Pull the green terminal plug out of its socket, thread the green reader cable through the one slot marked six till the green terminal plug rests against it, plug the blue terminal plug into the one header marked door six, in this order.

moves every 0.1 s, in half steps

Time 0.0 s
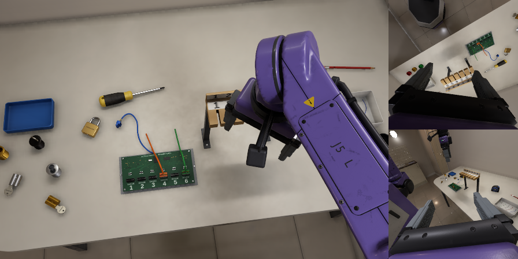C567 R628640263413531539542504591094e690602162 L528644307500600500415500552094e554585227

hold
L496508500498508502500
L492520502496520506500
L484540503493538512500
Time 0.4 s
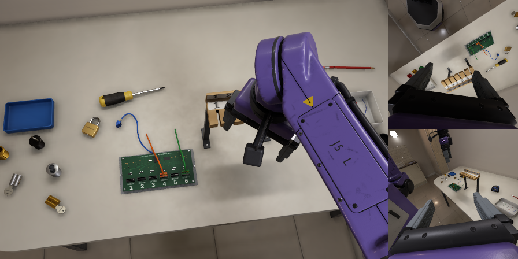C567 R628640263413531539542504591094e690602162 L527646307498600499418499557094e554585228

L476558507491552516500
L468572506491564518500
L464582508491572518500
L462588506491576518500e493504522
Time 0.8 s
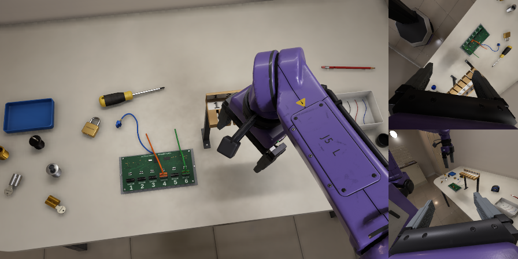C567 R628640263413531539542504591094e690602162 L522657309488599496443496582094e552586231

L460594506493578518490e495504526
L460600506495580516500e497506526
L460602506497580514487e502508528
L458604506499580514500e500510528
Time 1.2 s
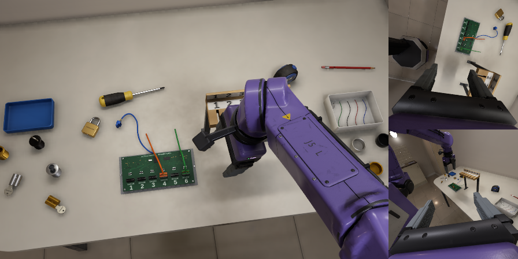C567 R628640263413531539542504591094e690602162 L516671310480598499479496598074e551586236

L458604506501580514490e486506529
L458602508505580512500e468502528
L460602506507580512489e454500530
L460602506511578513500e446502531
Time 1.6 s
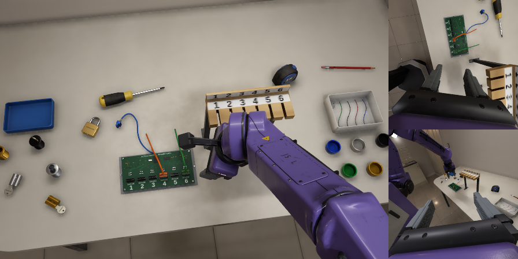C567 R628640263413531539542504591094e690602162 L509690311475596513529495596053e548587241

L462600506513578515490e440506533
L466596508517576517500
L469594508521576519491
L471590508527574520500
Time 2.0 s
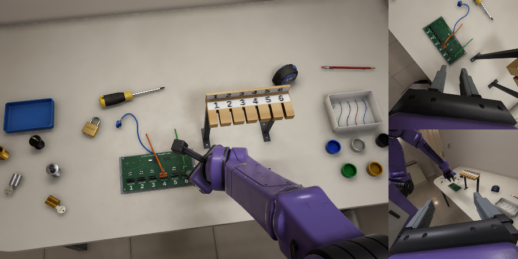C567 R628640263413531539542504591094e690602162 L503706312476592532567492574034e538589247

L474586507529572522500
L476580507533570524500e485554585
L479576509537568526500e526580608
L485572509539564526500e557610625
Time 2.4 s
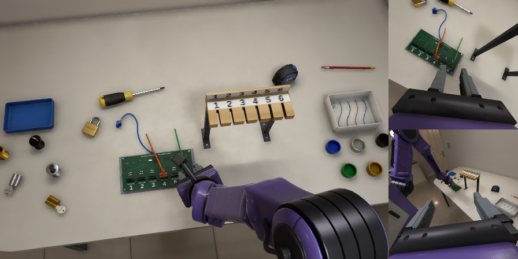C567 R628640263413531539542504591094e690602162 L499720314481581556591492541034e534596260

L490572507539558524500e569640630
L492562508533546522500e560642609
L492550506527534518500e542624580
L494534504517522511500e527590550
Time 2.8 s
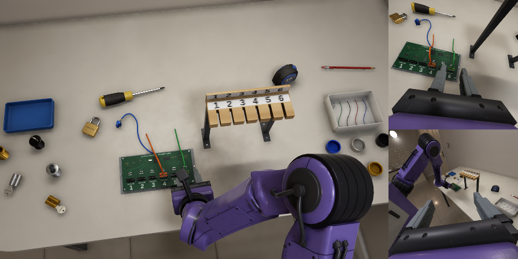C567 R628640263413531539542504591094e690602162 L498730315489568573599499516034e544617278

L496520500512512507500e522562529
Le523540515
L500504500e526528507
Le522518503
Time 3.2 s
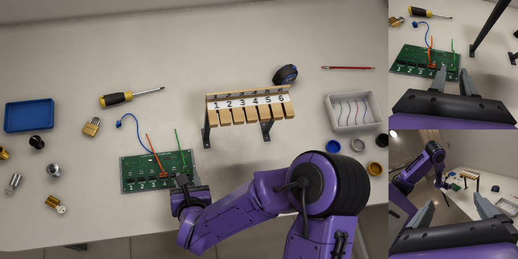C567 R628640263413531539542504591094e690602162 L497731315490565575599500512034e548625282

hold
hold
hold
L498518506500500500497e512528509
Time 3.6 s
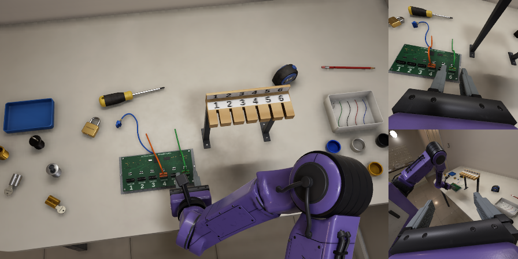C567 R628640263413531539542504591094e690602162 L497732315490565575599500513033e550627282

L497536514500500500496e521554515
L497546518e533572516
L499544520e535572512
L499536518e534562506
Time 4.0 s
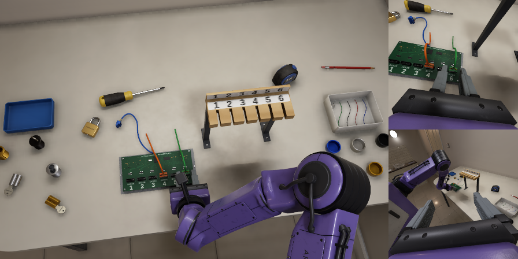C567 R628640263413531539542504591094e690602162 L497738318491565575599500512030e554636284

L499530514e526552503
L500520508
hold
hold
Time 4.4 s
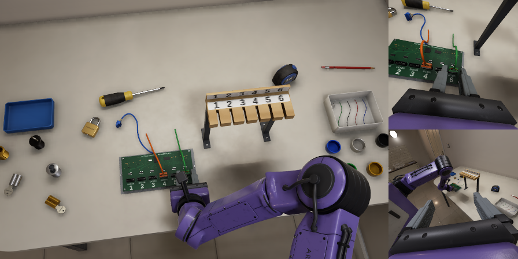C567 R628640263413531539542504591094e690602161 L497742320490565575599500513030e557643285

L500500502500500500470
hold
hold
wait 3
L500494500
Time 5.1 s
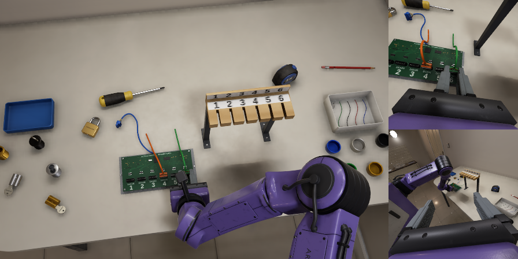C567 R628640263413531539542504591094e690602162 L497742320490565575599500513020e557643285

L500488500
L500480500
L500474500
L500464500
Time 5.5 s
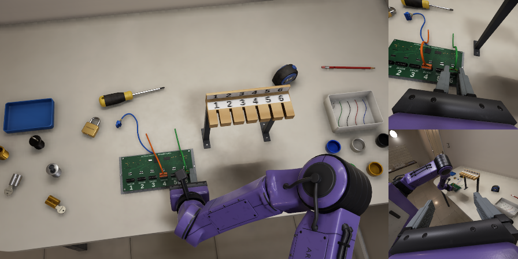C567 R628640264413531539542504591094e690602161 L497741320491567574599500512021e557641284

L500458498
L500466496
hold
hold
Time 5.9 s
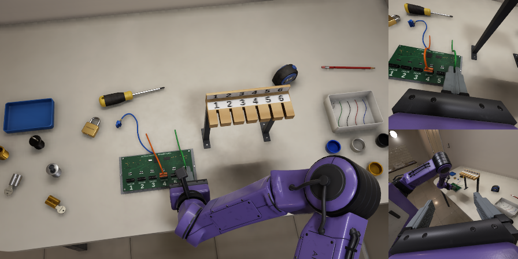C567 R628640263413531539542504591094e690602161 L497736320490565575599500513003e559638283

hold
hold
hold
hold
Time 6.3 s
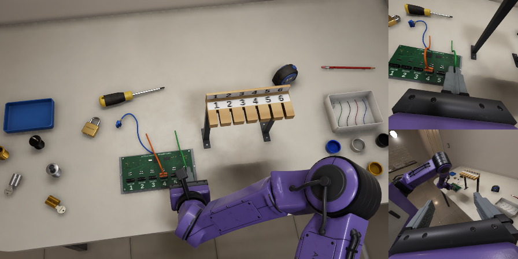C567 R628640263413531539542504591094e690602162 L497735320490565575599500513003e559638283

hold
L500504500
L500508500
L500510500
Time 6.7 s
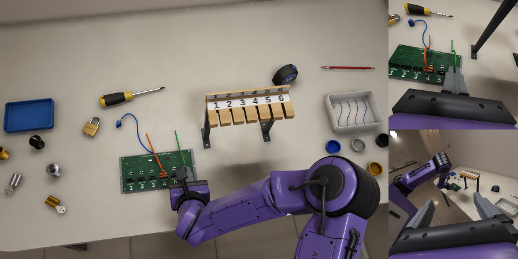C567 R628640263413531539542504591094e690602162 L497736320490565575599500513003e558638283

L500512500
hold
L500500500
hold
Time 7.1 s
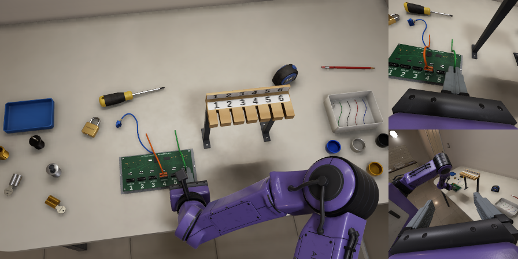C567 R628640263413531539542504591094e690602162 L497737320490565576599500513003e558639283

hold
hold
hold
hold
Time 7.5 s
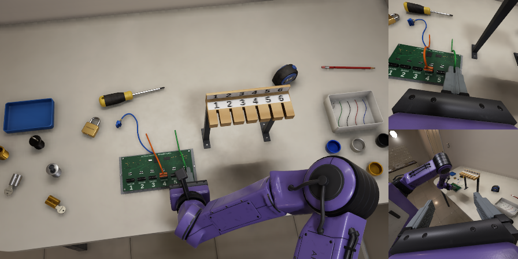C567 R628640263413531539542504591094e690602162 L497737320491565575599500513003e558639283

L500500500500500500526
hold
hold
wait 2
L500506500
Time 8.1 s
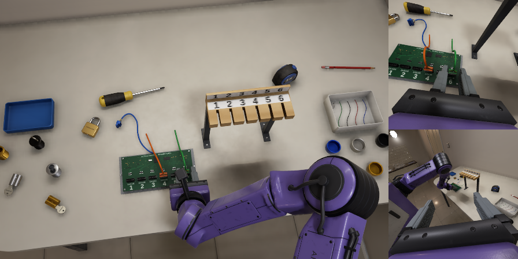C567 R628640263413531539542504591094e690602162 L497737320491565575599500513029e558639283

L500514502
L500524502
L500528504
L500524504
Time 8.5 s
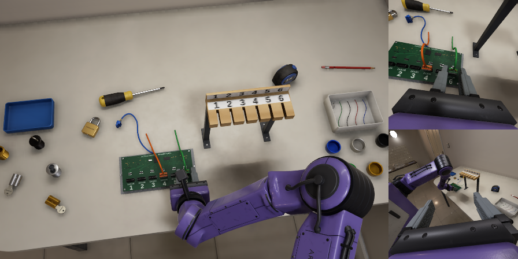C567 R628640263413531539542504591094e690602161 L497740321491565575599500513029e558642284

hold
hold
L500500500500500500471
L500500500
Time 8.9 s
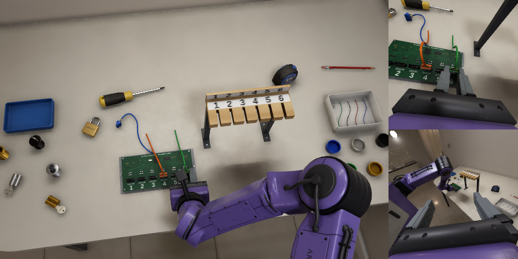C567 R628640263413531539542504591094e690602162 L497741321490565575599500513021e558643284

hold
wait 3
L500494500
L500488500
L500480500
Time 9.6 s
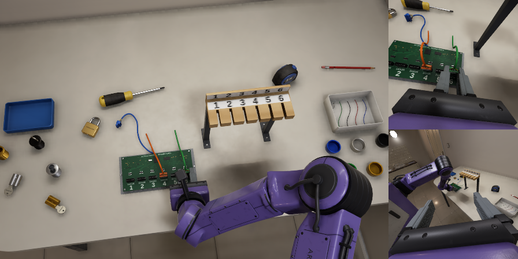C567 R628640263413531539542504591094e690602162 L497741321491565575599500513021e558643284

L500476500
L500472500
L500472500
L500478500
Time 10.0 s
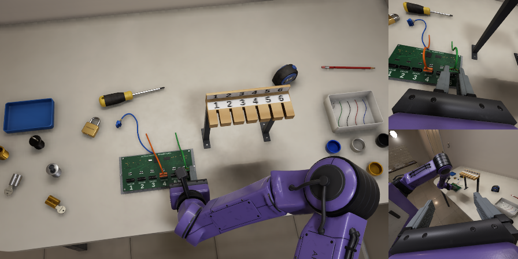C567 R628640263413531539542504591094e690602162 L497736321491565575599500513021e559639283

hold
hold
hold
hold
L504474500498494494500e499462490
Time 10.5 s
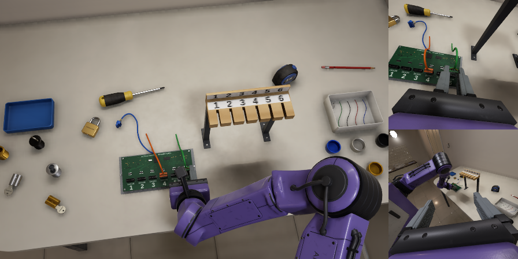C567 R628640263413531539542504591094e690602162 L496735321491565575599500513021e559638283

L508450500497486486500e495430480
L512426501496474472500
L516420499496464460500
L520420499497454450500
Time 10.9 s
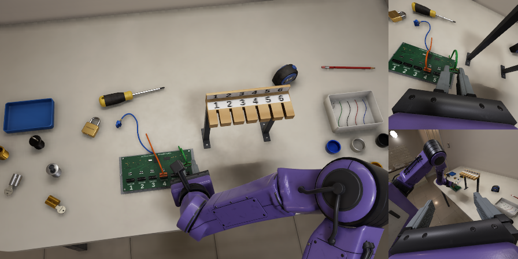C567 R628640263413531539542504591094e690602162 L498726321490568573596488524021e558625278

L526426499497448446500
L530428502499444444500e468384422
L534430502501444444500e465392416
L538432500503442444500e463402410
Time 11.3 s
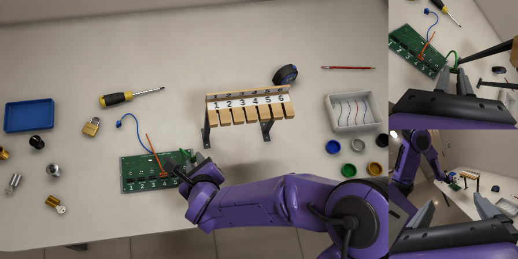C567 R628640263413531539542504591094e690602162 L503713321490572569573458554021e553606267

L540432500505442444500
L544436500507442446500
L548436503507442446500
L552438505509442446500
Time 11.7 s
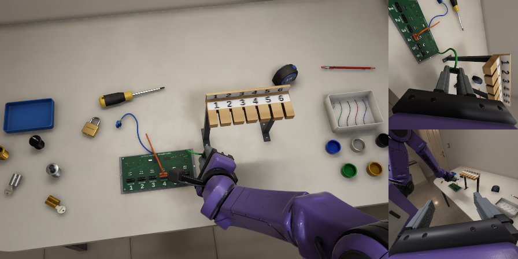C567 R628640263413531539542504591094e690602162 L511702321490572569536439570021e549593252

L554438507509442444500
L556440507511444445500
L558442509511444445500
L559446511515444445500
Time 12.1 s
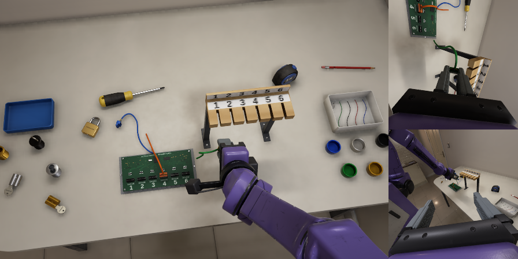C567 R628640263413531539542504591094e690602162 L518693322490571569498430572021e545586239

L561448515517446445500
L561452517519446445500
L561454519521448445500
L559458521525450445500
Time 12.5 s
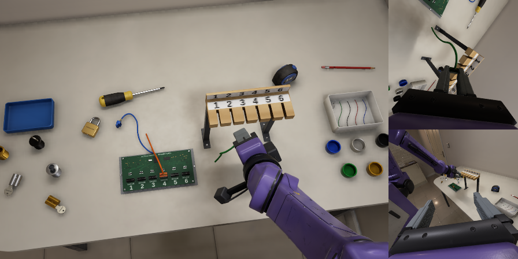C567 R628640263413531539542504591094e690602162 L528685324489567573456431557021e549585231

L559464521529452444500
L557470523531454444500
L555476523533458444500
L553480525537460442500
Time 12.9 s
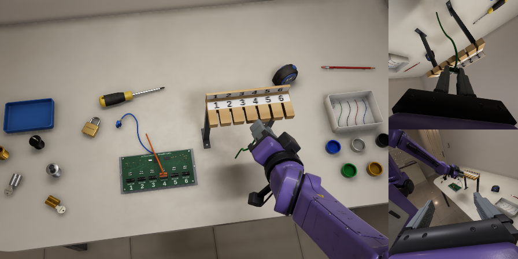C567 R628640263413531539542504591094e690602162 L539679328489557582420446527021e556586228

L553484525539464442500
L551490523541466440500
L549492523541468440500
L549496523541474442500
